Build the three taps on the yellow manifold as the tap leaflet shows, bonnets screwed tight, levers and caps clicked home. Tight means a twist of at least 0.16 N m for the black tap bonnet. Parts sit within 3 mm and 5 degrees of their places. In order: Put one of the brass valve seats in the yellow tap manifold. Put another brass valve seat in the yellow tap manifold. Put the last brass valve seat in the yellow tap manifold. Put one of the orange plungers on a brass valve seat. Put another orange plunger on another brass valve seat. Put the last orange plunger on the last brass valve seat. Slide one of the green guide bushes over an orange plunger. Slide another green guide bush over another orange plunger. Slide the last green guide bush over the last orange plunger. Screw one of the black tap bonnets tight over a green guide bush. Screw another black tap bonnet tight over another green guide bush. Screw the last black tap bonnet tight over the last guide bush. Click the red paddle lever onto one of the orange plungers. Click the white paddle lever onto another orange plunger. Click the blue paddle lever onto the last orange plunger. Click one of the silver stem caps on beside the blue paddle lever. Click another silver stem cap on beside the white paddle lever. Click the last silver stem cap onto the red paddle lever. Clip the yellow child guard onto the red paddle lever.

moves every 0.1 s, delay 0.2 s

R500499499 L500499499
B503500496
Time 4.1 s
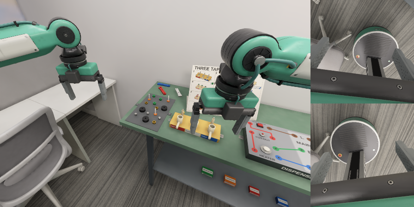C537 R541570313499600500600501497110e631529298 L437569352500600500600500497110e364528296 E502537

B509499486
R501500500 B518497472
B527496459
B535494448
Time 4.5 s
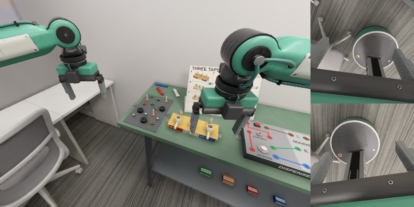C537 R541569314500600500600500497110e632529299 L437568352501600500600499497110e364528298 E502537

B540493438
B545492431
B547491426
B548491425
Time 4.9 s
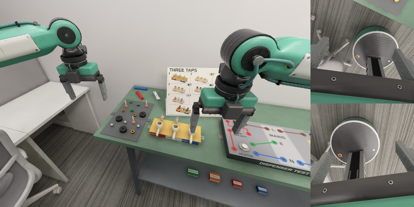C537 R541570313499600500600501497110e632529298 L437569352500600500600500497110e364528296 E502537

B547491426
B545492430
B541492436
B535494446
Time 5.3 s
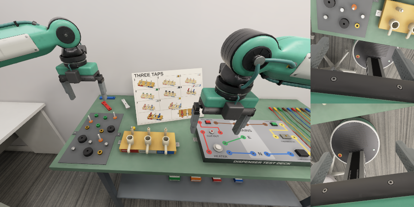C537 R541570313499600500600501497110e631529297 L437569351500600500600500497110e364528296 E502537

B528496457
B520497469
B511498483
hold
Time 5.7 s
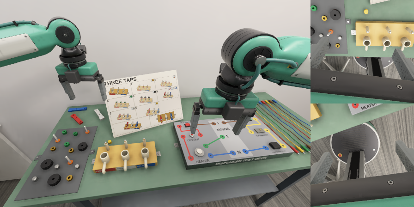C537 R541570313499600500600501497110e631529297 L437569351500600500600500497110e363528295 E502537

hold
hold
hold
hold
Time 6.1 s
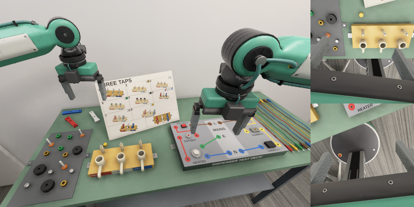C537 R541569313499600500600501497110e631529298 L437568351500600500600500497110e364528297 E502537

hold
hold
hold
E509506
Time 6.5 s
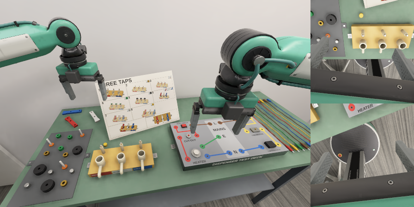C537 R541570313499600500600501497110e631529298 L437569352500600500600500497110e364528296 E502537

E532521
E561539
E581552
E581552
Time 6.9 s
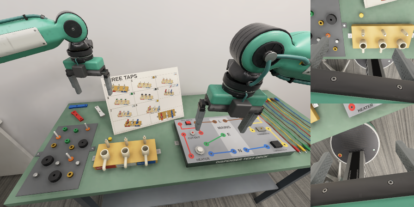C541 R550568309499600500599501486110e638528284 L450567358500600500599500486110e371527311 E508541

E559538
hold
hold
hold
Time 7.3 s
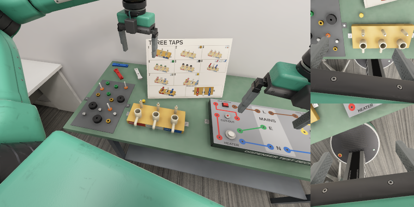C551 R570565294499600500591501459110e647524246 L488564369500600500591500459110e399524346 E524551

hold
hold
hold
L497505499500501500500
L493512500
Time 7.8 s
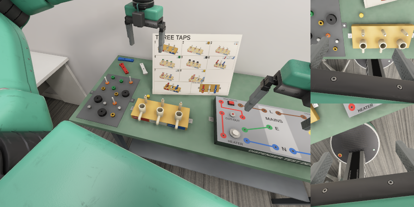C552 R571565293499600500591501458110e647524243 L490564370500600500591500458110e401523348 E525552

L487520500500503500500
L481527500500505500460
L475534501500505500460
L471538502500506500460
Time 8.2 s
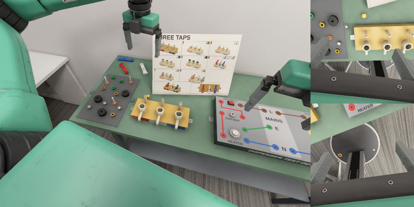C552 R571565293499600500591501458110e647524243 L485572370500600500589500453097e395529347 E525552

L469542501500506500460e474522488
L469545501500506500474e474520486
L469546501500506500500e477521486
L470546502500506500500e477520485
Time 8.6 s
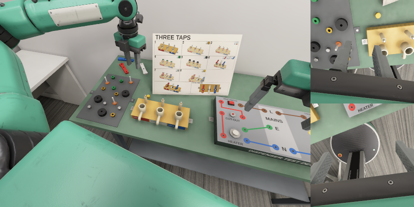C552 R571565293499600500591501458110e647524243 L472591371500600500584500446031e384538341 E525552

L470546502500507500500
L470544502500507500500
L469540501500506500500
L470536501501506500500
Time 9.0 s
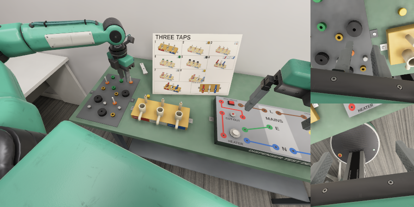C552 R571565293499600500591501458110e647524243 L459610372500600500578500438031e375547335 E525552

L474530501501506500500
L479524501500505500500
L486516500500503500500
L491508500
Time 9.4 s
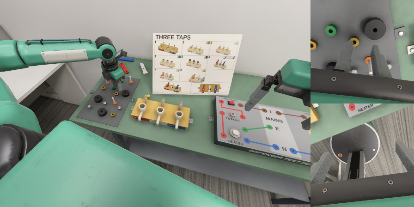C552 R571565293499600500591501458110e648524244 L448624373500600500573500431031e368552328 E525552

L496503499
hold
L501498499500501500500
L501498499
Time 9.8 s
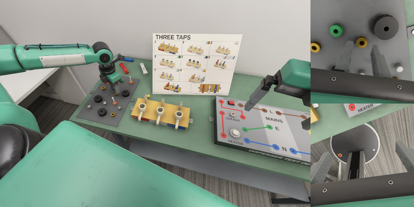C552 R571565293499600500591501458110e647524244 L445627373500600500572500430031e367552327 E525552

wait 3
L500498498
hold
L501498498
hold
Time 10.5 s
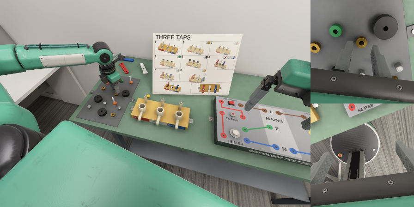C552 R571565293499600500591501458110e647524244 L445627373500600500571500430031e367552326 E525552

hold
hold
L499504499
L499509499
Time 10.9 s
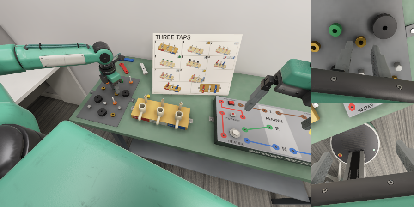C552 R571565293499600500591501458110e647524244 L445627373500600500571500430031e367552327 E525552

L499511499
L499511500
L499509499
L500505499
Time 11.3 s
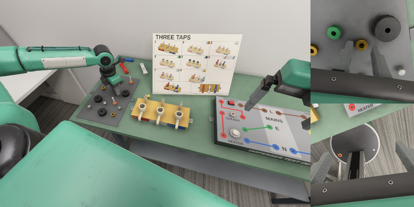C552 R571565293499600500591501458110e647524244 L445631373500600500571500430031e367553327 E525552

L501502499
hold
hold
L500499499500500500486
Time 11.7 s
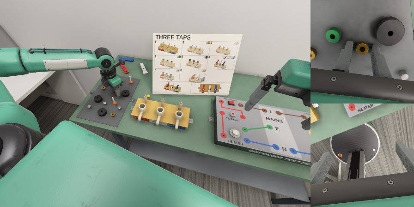C552 R571565293499600500591501458110e647524244 L445633373500600500571500430031e368554327 E525552

hold
hold
hold
hold
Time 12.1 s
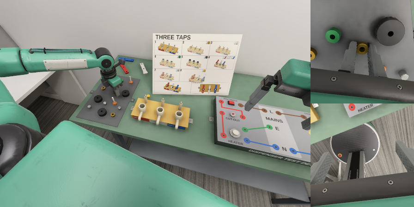C552 R571565293499600500591501458110e647524244 L445633373500600500571500430020e368554327 E525552

hold
L501493498e502495501
L504488496501499500500
L511482493501498500500
L518478489500496500500
L528474485500494500500
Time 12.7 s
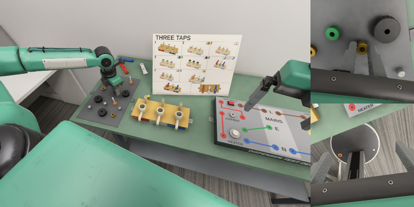C552 R571565293499600500591501458110e648524244 L447630372500600500572500431020e368553328 E525552

L536472480500493501500
L542472476500493501500
L544473476500492500500e527484525
L544475475499492500500
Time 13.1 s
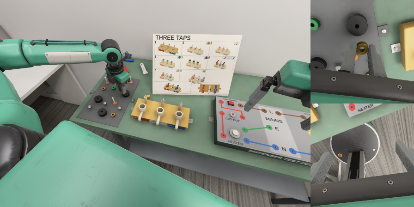C552 R571565293499600500591501458110e647524244 L461618365500600501579501438020e374549335 E525552

L544478475500492500500
L544484475500492500500
L544489475500492500500
L544494476500492500500e544490525
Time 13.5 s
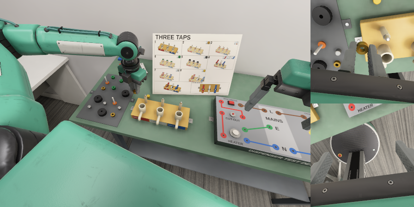C552 R571565293499600500591501458110e647524244 L480609355500600500586501448020e389543346 E525552

L544499476500491499500e547490522
L544503475500491499500e550492520
L544505475500492500500
L544506476500492500500
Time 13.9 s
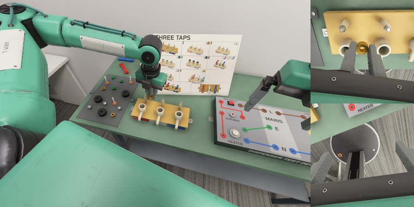C552 R571565293499600500591501458110e647524244 L500608344500600500592501460020e409538356 E525552

L542508477500492499500
L537509479500493499500
L531507483500494499500
L521505487500496500500e529500503
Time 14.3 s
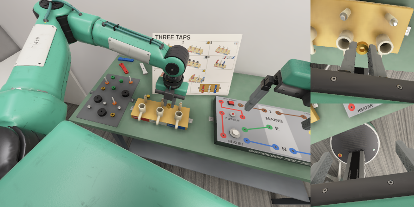C552 R571565293499600500591501458110e647524244 L518612335500600500596500471020e431539361 E525552

L512503492500497500500
L505500496
hold
L499499500500500499500
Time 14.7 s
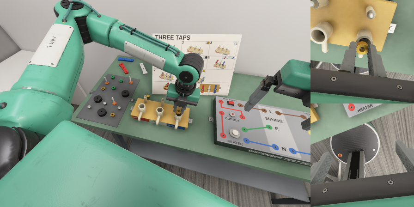C552 R571565293499600500591501458110e647524244 L524614331499600500597501475020e439539362 E525552

hold
hold
L500501500
L501502500
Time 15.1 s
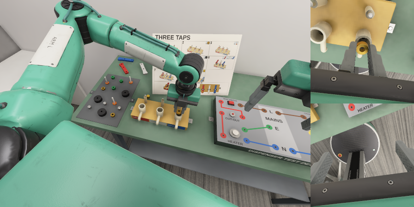C552 R571565293499600500591501458110e647524244 L524614331500600500597500475020e439539362 E525552

L501504500
L500504500
L499505499
L499505499
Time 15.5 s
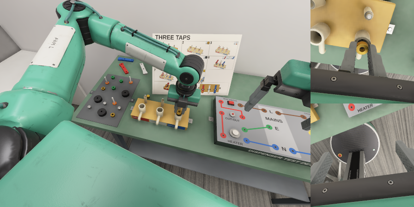C552 R571565293499600500591501458110e647524244 L525616332500600500597500475020e440540362 E525552

L499505499
L500504499
L499499499
hold
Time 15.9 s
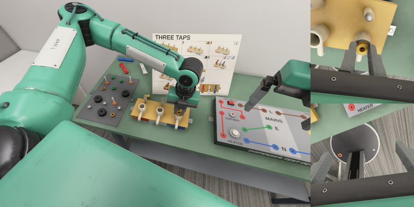C552 R571565293499600500591501458110e647524244 L525618332500600500597500475020e440541363 E525552

hold
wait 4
L500499499499500500500
L500498499497500500500
L500498499497500500500
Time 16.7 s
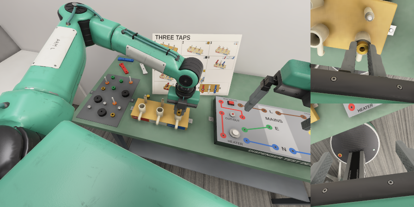C552 R571565293499600500591501458110e647524244 L525617331500600500597500475019e440541363 E525552

hold
L499501499
L499503498
hold
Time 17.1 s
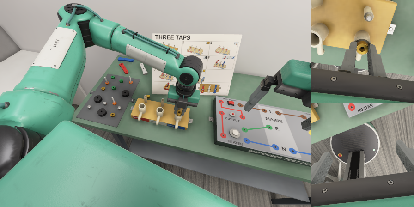C552 R571565293499600500591501458110e647524243 L525617331500600497597499475019e439542363 E525552

L499499499
hold
hold
hold
hold
